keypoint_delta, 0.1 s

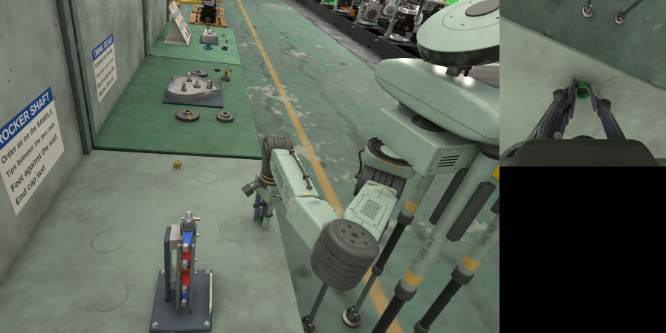R 129 668 736, 0 100 0, 47 0 -88, 24. Base. Camera 689, 7 55 83, 99 -13 0

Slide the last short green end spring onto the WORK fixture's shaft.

R500493500511500479489500521
